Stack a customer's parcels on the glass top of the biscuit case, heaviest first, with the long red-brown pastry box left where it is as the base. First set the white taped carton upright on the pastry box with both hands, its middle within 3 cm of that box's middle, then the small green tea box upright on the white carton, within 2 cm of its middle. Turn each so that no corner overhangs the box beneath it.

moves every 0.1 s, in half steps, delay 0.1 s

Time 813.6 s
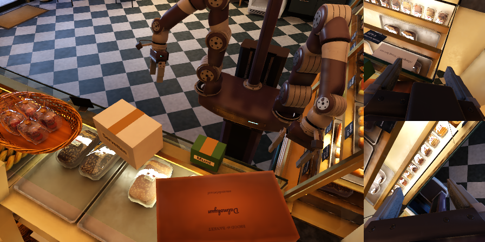C546 R473676491487595471460521589094e535583492 L593677379465593486587526459094e619583443

hold
R500494500 L500494500
R500480500e500482500 L500480500e500482500
R502464500e500464500 L502464500e500464500
R502452500e502456500 L502452500e500456502
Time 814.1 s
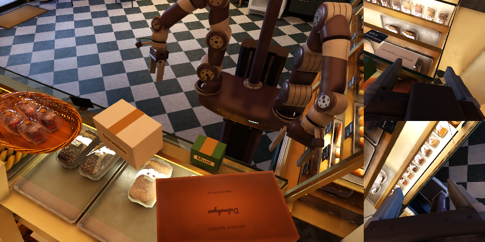C546 R473672491487595472460521589094e535579492 L592673379465593486587526459094e619579444

R502448500e506458499 L500448500e501458506
R500454502e502460500 L500454500e500458502
R500460500e498460500 L500460500e500458498
R500464500e496458501 L500464500e499460496
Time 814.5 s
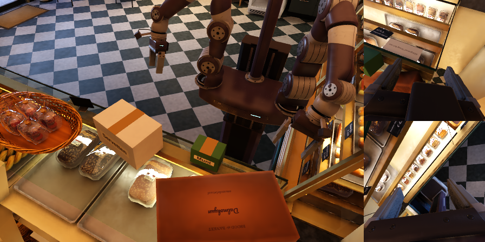C546 R473662491487595471460522589094e536571492 L592663379465593486587526459094e619570444

R500472500e492462503 L500474500e499464492
hold
L502498500
hold
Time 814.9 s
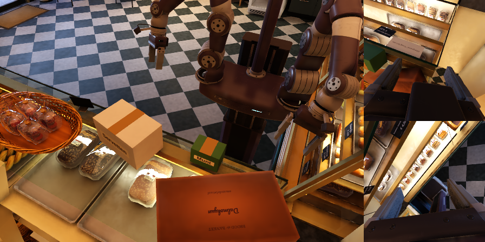C546 R473659491487595471460522589094e535566492 L592660379465593486587526459094e619566443

hold
hold
R492496489496498503460 L482494499493518497460
R484494476495494507460 L463490496485536494460
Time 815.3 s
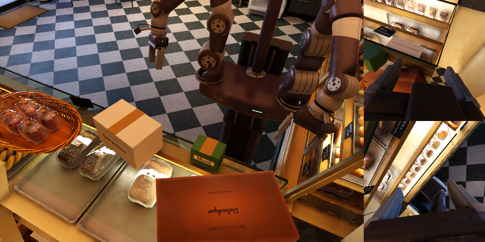C546 R473658491486595470460522589093e535566492 L591660379465593486585525454094e619566443

R477492467493492509460 L448488494480550491460
R472490462492490511460 L440486493478556489460
R471488458490490512460 L434484492476562490460
R471488458490490512477 L434484494474564492460
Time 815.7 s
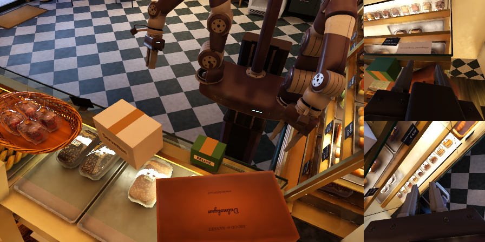C546 R467657483482592464452523585013e533566492 L579657377467593485561509421016e617566442

R471488458490490512500 L434484494472564492484
R473486458490492514500 L434484494472562490500
R473486458490492514500 L433484496474562490500
R473486458490490512500 L433482496474564490500
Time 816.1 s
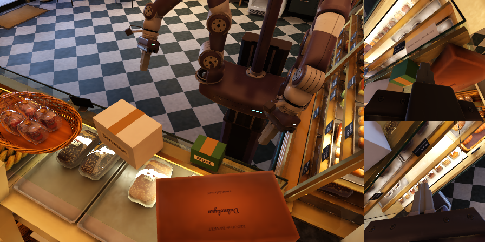C546 R461654474477587457444524580000e531566492 L564654376467593482518488402000e614566439

R473488458490490512500 L432484494472564490500
R473486458490492512500 L430484495472562492500
R473486458490492514500 L431484497472562490500
R473486458492490513500 L431484499470562491500
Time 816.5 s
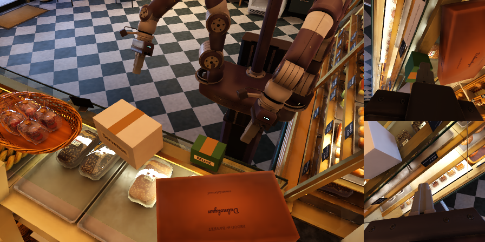C546 R454652464473582450437524574000e527566492 L549651375466592479471469409000e609567436

R475486457492490513500 L431484501470562491500
R475486457492492511500 L431484501470562491500
R475484457490492512500 L429484501468560489500
R475484455490492514500 L429484501468560489500
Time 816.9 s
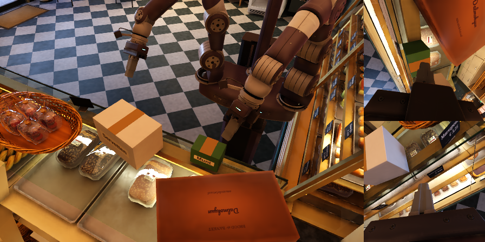C546 R448649455470577444430522568000e523567491 L534648375463590475433456441000e603569434

R475484455492492513500 L429484501468560489500
R477484457492492513500 L429484501468560489500
R477484457492492513500 L430484503466560489500
R477486457492492513500 L430484505466560489500
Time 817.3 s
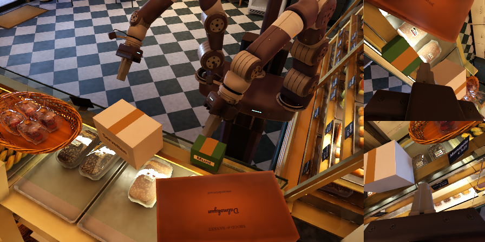C546 R442646445466571438424519563000e519568490 L518645376459587471412455487000e595571432

R479484455492492513500 L428484505464558489500
R477482455492492513500 L428484507464556489500
R477484457492494511500 L430484507464556488500
R479486459492494511500 L432484507464554489500
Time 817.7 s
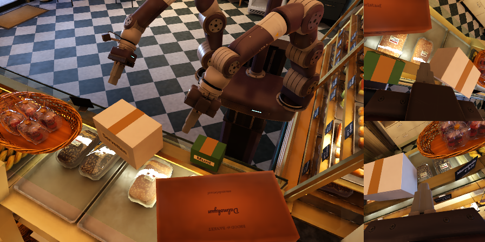C546 R437644436464564433419515557000e514569487 L502642377454583468413466536000e587575430

R484486464494494511500 L440484507466546491500
R487486468494494511500 L451486508470540493500
R490488475495496509500 L462488506477532494500
R493490481497498507500 L472492504483524497500
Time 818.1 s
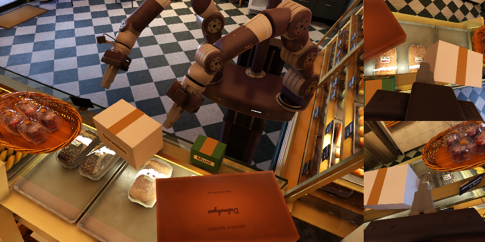C546 R433642428463559429416511553000e511571485 L490640378450579465427483566000e581578430

R498494490 L485494504490514500500
R502496498498500502500
hold
hold
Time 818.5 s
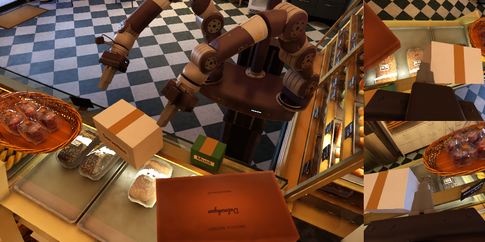C546 R432641427462558428416510553000e510571485 L488640378448578465431486572000e580579430

L504498501500500500500
hold
R504496501
R507496503
R507496503
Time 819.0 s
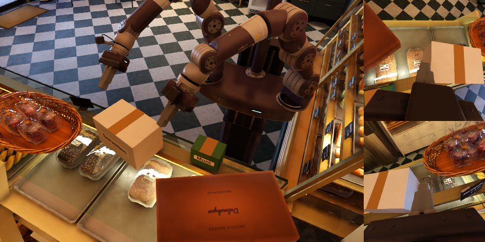C546 R432641427462558428416510553000e511571485 L488640378448578465431486572000e579579430

hold
hold
hold
R501516496 L505520491500498498500
R500536488 L507542483
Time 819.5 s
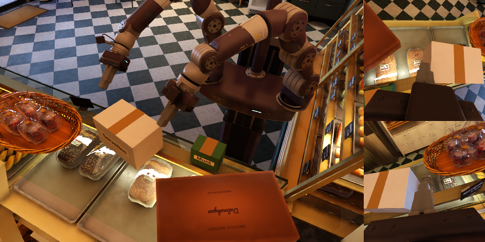C546 R432642427462558428416510553000e510571485 L488641378448578464431487571000e579580429

R499550482500502502500 L508560476500498498500
R502556475 L504566477500498498500
R511550466 L492564487
R518540459500498500500 L478550499500502502500
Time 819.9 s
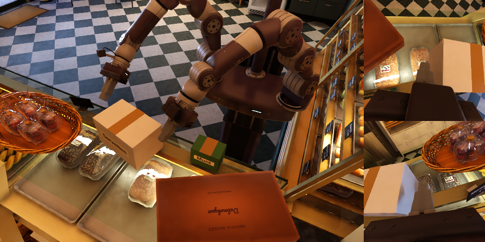C546 R432654421461558428416510554000e504576481 L487655373450579464430488570000e574584426

R524528460 L469534511499502504500
R527516463500498498500 L468520517499502504500
R524504474 L476508518
R522498484 L484500517
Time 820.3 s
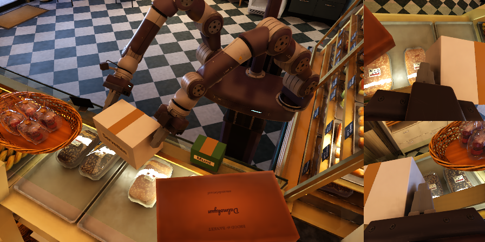C546 R436658413462558428416511553000e503577477 L480661376448578464431487571000e569589425

R520496489 L490496514
R517494491 L492496511
R515488492 L493488509
R513480492 L495478509
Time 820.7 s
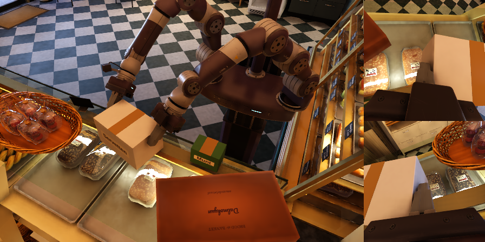C546 R438658411461558429416510554000e505577476 L479661377449578464431488571000e568589426

R511472492498496500500 L497470509
R511466492498494500500 L500466510501500504500
R513464490 L502464510501498504500
R513466490498494500500 L503466508500498502500
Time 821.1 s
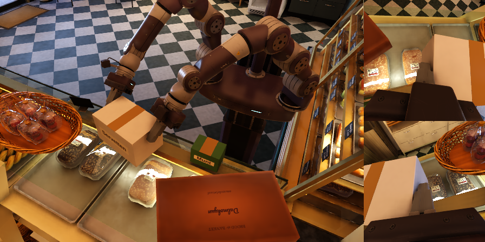C546 R438652411462558428415510552000e508574477 L479655377449578463430487570000e570587427

R511478492 L501476508
hold
R509496494 L495494507
hold
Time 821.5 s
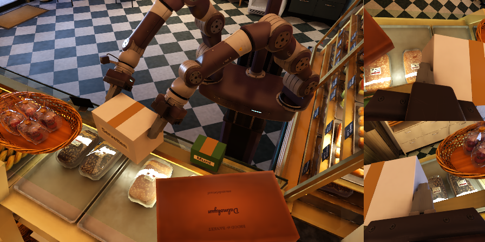C546 R438649410463559428415509551000e508574478 L480652377449578462429488570000e571586427

L497494509
hold
R513492494 L499492508502500502500
R514476488498494498500 L505474505502498502500
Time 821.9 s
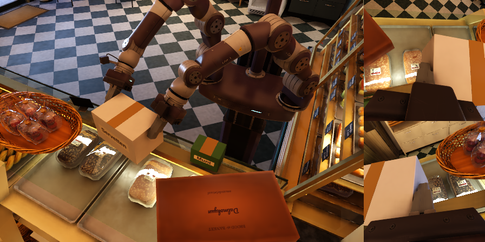C546 R438649410463559428415509551000e509574478 L480652377450578462429488569000e571586427

R519456479496490499500 L512456502502496502500
R529442467496486501500 L528442496500492502500
R541436453498484500500 L543438487500488502500
R557442436498480500500 L561444474502484502500
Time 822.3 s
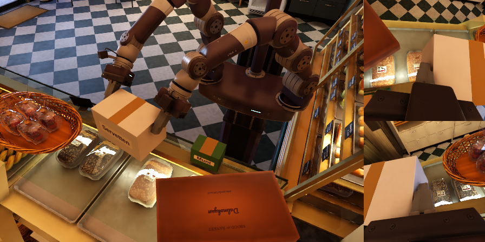C546 R442639404469559425411510545000e512571478 L486642374452577459425488564000e576582429

R568454420496478499500 L573456464502480502500
R573470412496476499500 L579472459502478502500
R577484411498472500500 L581484459502478502500
R577490411496472501500 L579492459502478502500
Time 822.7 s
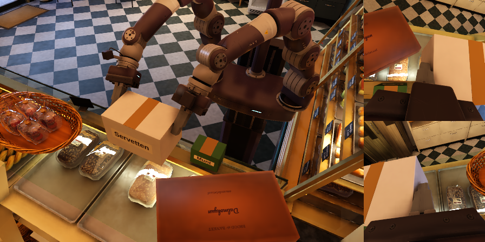C546 R455633387481559422405509531000e514571474 L503636365459577452415487551000e585576429

R577494413496472499500 L579494461502476502500
R579494413496472499500 L577496464502476502500
R580494415496472499500 L577496464500476500500
R582494414496472499500 L575496464500478500500
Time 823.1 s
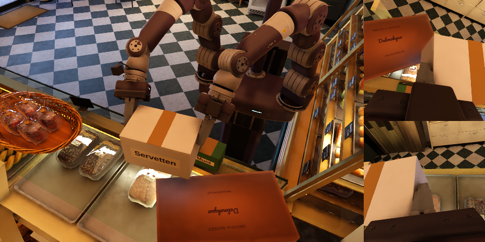C546 R469633369495559419401510513000e513574465 L520636355468577445407487535000e593573429

R582496414498474498500 L573496462502478502500
R582496416498474498500 L571498461502478502500
R582496418496476499500 L569498461500478502500
R583498420496476499500 L569498461500480502500
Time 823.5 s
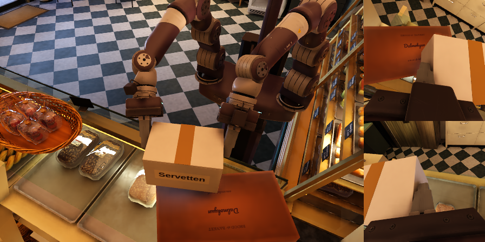C546 R483633351509559420401510496000e512579454 L536636346478577441403487519000e597572428

R583498422496478499500 L567498461500482502500
R582500426496480499500 L563500460500484502500
R577502433497482496500 L559504460500486502500
R570504442497486496500 L551506464500490502500
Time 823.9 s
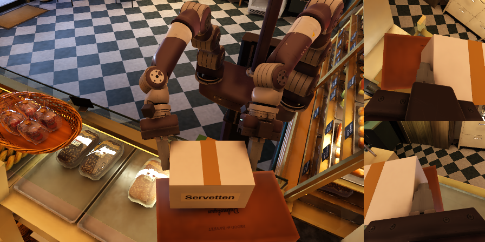C546 R498634335520559422402510483000e513586442 L551637337486577438401487506000e601572426

R561508452496488499500 L542508469500492500500
R549512464 L531512477500494502500
R539516478498494498500 L520516485
R525518490 L507518493500500502500
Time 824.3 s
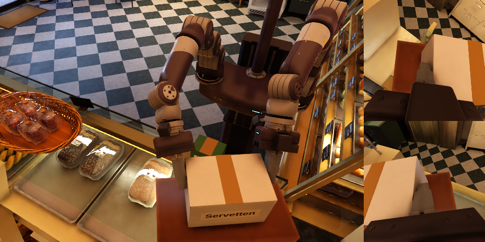C546 R506638326523559423403510478000e515592435 L559640331489577438401487501000e602572423

R514518500 L496518501
R511516504 L492516503
R509512505 L490510504
L492504503
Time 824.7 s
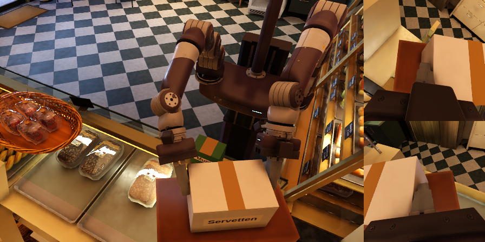C546 R507641325524558422403510478000e515593434 L560644330489577438401487501000e602573422

R511504502
hold
hold
R490498504 L513500506
R471494511 L534494513498504502500
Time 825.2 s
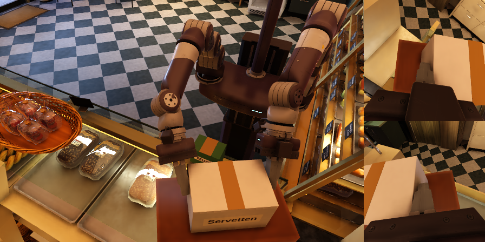C546 R507641326524558422403510478000e515593434 L560644330489577437401487501000e601573422

R453488536506506501500 L543468528489514506500
R450482567515512504500 L537440545475526510510
R462484579517514503500 L520436551469530511509
R474490577515512504500 L503446544469530509500
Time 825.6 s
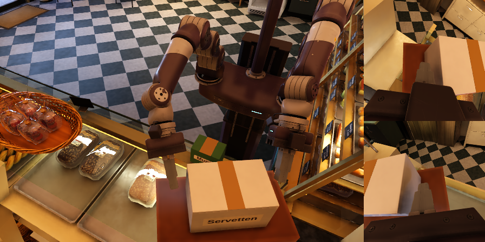C546 R497640334520563425402510483000e513587441 L567636336476568431403483517009e613568436

R475500571515512504500 L491454532467528509537
R474508577519514503500 L475458532465536508500
R474510593523516504500 L454460544462548506540
R476510607523516504500 L438470556466558503536
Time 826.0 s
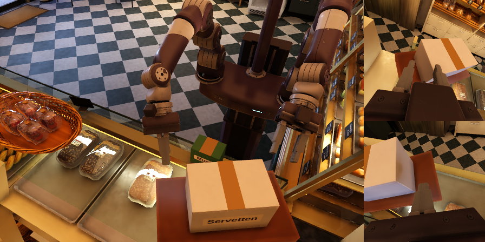C546 R492640351511572431401509494000e515579452 L564626344454547425412485545059e618566445

R482510614523516504520 L433480561471562498525
R484512616523516504500 L429496562479564493500
R485514612523516504540 L428510558484566488500
R485516608523516504530 L431522551489566483500
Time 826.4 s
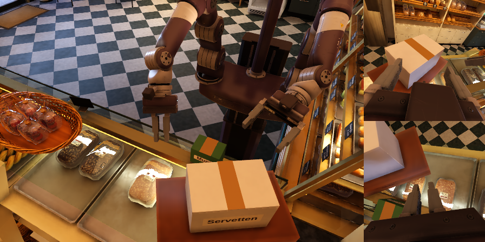C546 R488643374501581442400506507035e520572465 L549623357424535445441498581094e617566442

R484518606521516505533 L439532548493566481500
R487516607521516505500 L446544545496564476500
R489516609521516505516 L454554544500564474500
R489516609519516505500 L458560543502562473500
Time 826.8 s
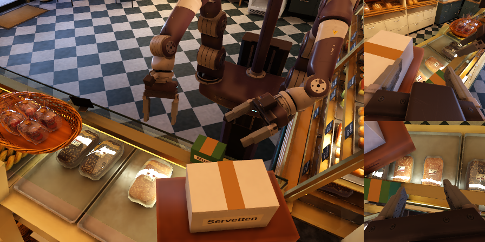C546 R485646396492588454402502520092e525568477 L536631367413546484486508599094e611568430

R490514605519514505500 L462566542504558473500
R492512592517514505500 L467562538504552475500
R492512580515512506500 L473554533503544479500
R496508565513510504500 L480544525503536483500
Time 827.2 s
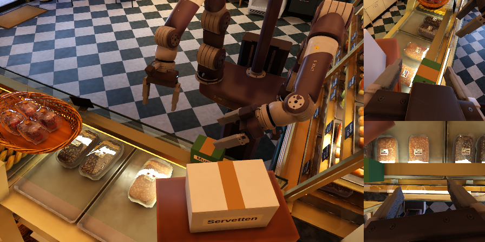C546 R483650417485592465405495530094e531566486 L529644376424561520529504596094e601575416

R498506553511508502500 L485534521502528488500
R499502533507506503500 L492518513501516492500
R500500514
hold
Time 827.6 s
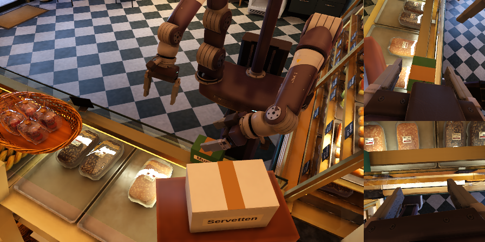C546 R483651425481594471406492534094e533566489 L526650379434567534545500589094e597579412

hold
hold
hold
hold
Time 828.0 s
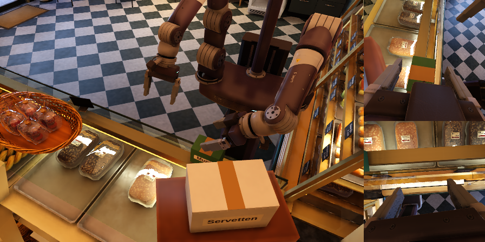C546 R483651425481594472406491534094e533566489 L526650379434567534545500589094e597579412

R500498502 L503496504
hold
hold
hold
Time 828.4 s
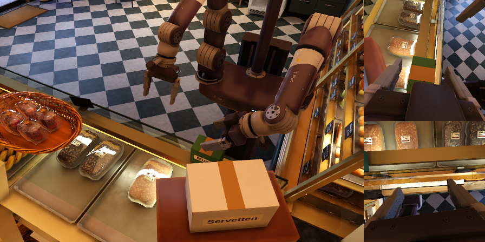C546 R482651425481594472406491534094e533566489 L526650379434567533545500589094e597578412

hold
L505518503
L505538503
L505552503
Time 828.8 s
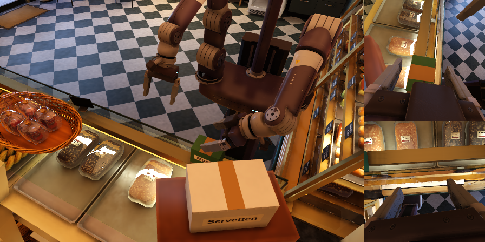C546 R482651425481594472406491534094e533566489 L526654380434567534545500589094e596579411

L505556503
L506556501
L504550501
L504542501
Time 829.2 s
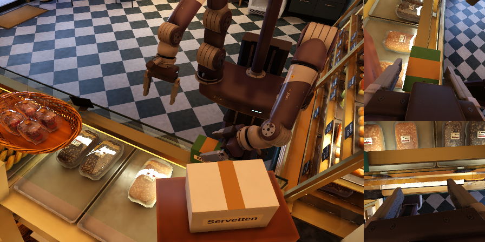C546 R482651425481594472406491534094e533566489 L527665380434567534545500589094e594583408

L504534501
L504528501
L502520502
hold
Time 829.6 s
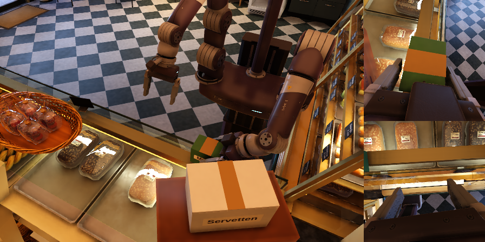C546 R482651425481594472406491534094e533566489 L527673379434567533545500589094e592586404

hold
hold
L502498502500500500475
hold
hold
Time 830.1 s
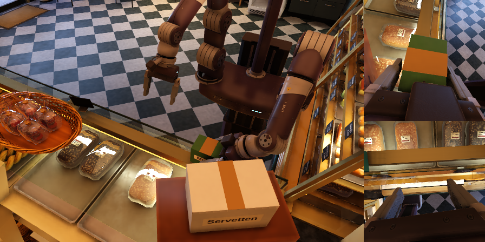C546 R482651425481594472406491534094e533566489 L527673379434567533545500589085e592587404

hold
L502492502
L502480502500500500493
L502468502500500500504
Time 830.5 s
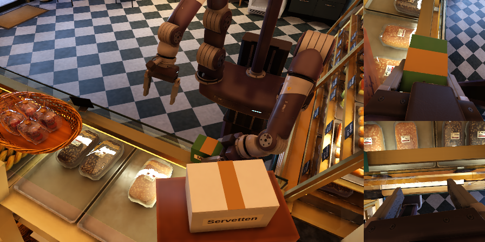C546 R482651425481594472406491534094e533566489 L527672379434567534545500589073e592586404

L500460502500498502500
L500458502500496502500
L502462502500494500500
L502472502
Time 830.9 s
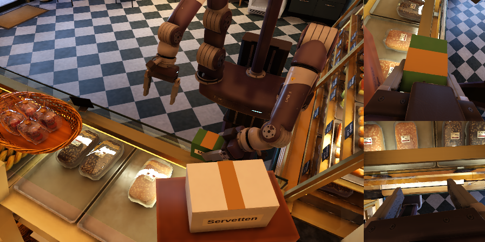C546 R482651425481594472406491534094e533566489 L527664379432567532542500591073e595582408

L502486502
hold
hold
hold
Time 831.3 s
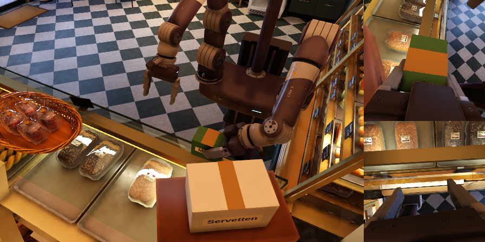C546 R482651425481594472406491534094e533566489 L527662379433567531542500591073e595581409

L502466500500494500500
L503432493500490500500
L506410487500486500500
L507402481500480502500
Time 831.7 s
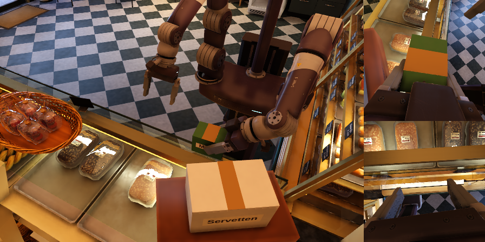C546 R482651425481594472406491534094e533566489 L527653378431567528537499593073e597579412

L505398469500478502500
L505400457500476502500
L507406442500476500500
L509416432498476500500
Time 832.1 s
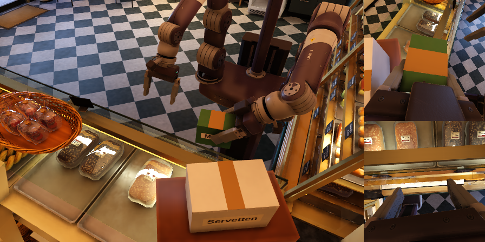C546 R482651426481594472406491534094e533566489 L528629368427567514519499598073e603573419

L511432417498474502500
L514448407498474502500
L515472401498478502500
L514492399498480502500
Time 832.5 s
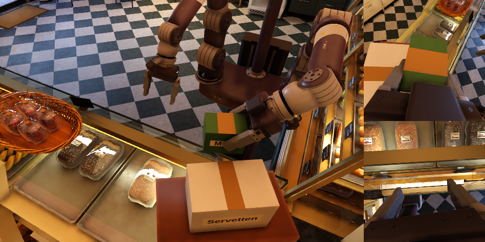C546 R482651425481594471406491534094e533566489 L531618348426567501501500600073e602578411

L512506409500484502500
L510510423498488502500
L508518446498492502500
R501498506 L507524467498494500500
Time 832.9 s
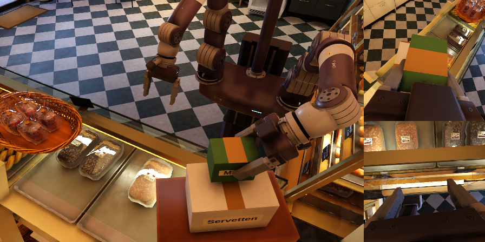C546 R482651425481594472406491534094e533566489 L533621331426567495492499600073e601586399

L504526485
L502522498
L500520502
L500516502
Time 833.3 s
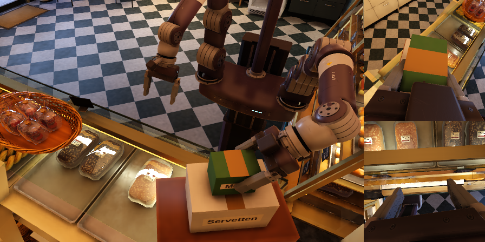C546 R482651426481594472406491534094e533566489 L533625328426567493491500600073e601587398

L500508502
hold
hold
hold
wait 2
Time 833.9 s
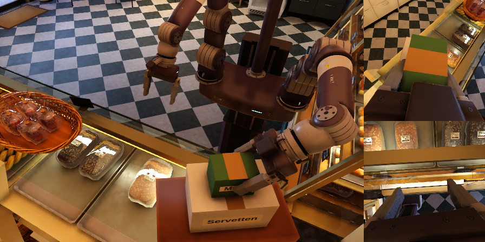C546 R482651425481594472406491534094e533566489 L533627328426567493491500600073e600587398

L501498504
hold
hold
L503498504500500500521
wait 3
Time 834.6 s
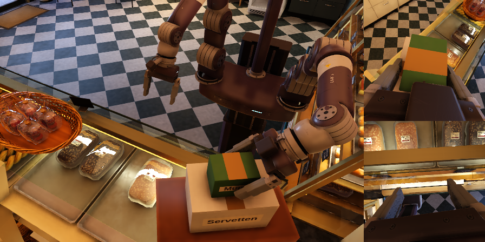C546 R482651426481594472406491534094e533566489 L533627329426567493491500600094e601587398

L505498503
L523496504
L546494507
L569492513
L586492521
